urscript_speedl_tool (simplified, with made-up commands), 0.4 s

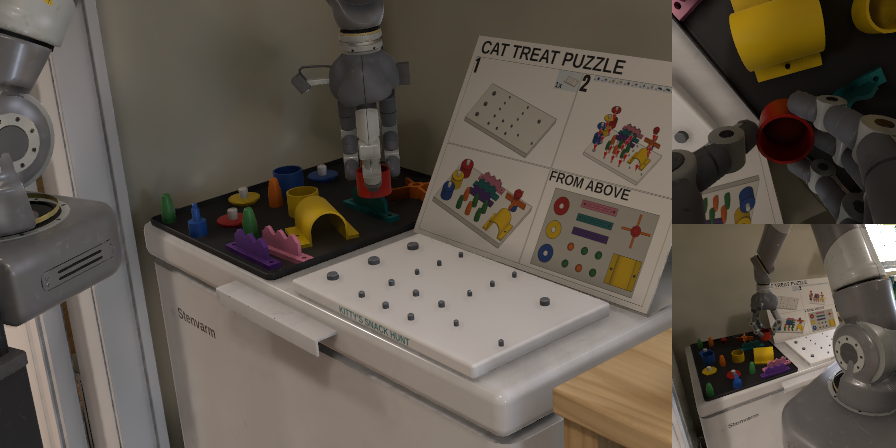R 6 494 1560, 0 100 0, 2 0 100, 43, tips 0 -33 175, 30 12 177, 0 33 178, -30 14 178. Base. Camera 591, -3 35 94, 100 9 0

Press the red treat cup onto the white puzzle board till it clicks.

speedl(in_tool([-0.081, -0.208, 0.003, 0.00, 0.00, 0.00]), a=5)
rq_move(207)
set_thumb([0.000, 0.000, 0.000])
set_index([0.000, 0.000, 0.000])
set_middle([0.000, 0.000, 0.000])
set_ring([0.000, 0.000, 0.000])
set_base([0.000, 0.000, 0.000])
